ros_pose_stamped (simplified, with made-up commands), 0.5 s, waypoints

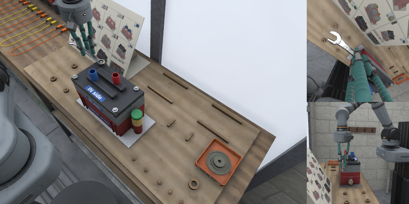R 470 230 1039, -1 0 -100, 100 -5 -1, 27. Base. Camera 155 -365 1560, 46 37 -81, 65 -76 2
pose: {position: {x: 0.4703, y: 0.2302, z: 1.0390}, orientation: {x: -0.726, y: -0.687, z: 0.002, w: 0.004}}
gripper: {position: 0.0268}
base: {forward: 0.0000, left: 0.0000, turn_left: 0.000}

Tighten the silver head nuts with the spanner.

pose: {position: {x: 0.4979, y: 0.2236, z: 1.0390}, orientation: {x: -0.823, y: -0.568, z: -0.002, w: 0.000}}
gripper: {position: 0.0010}
base: {forward: 0.0000, left: 0.0000, turn_left: -0.001}
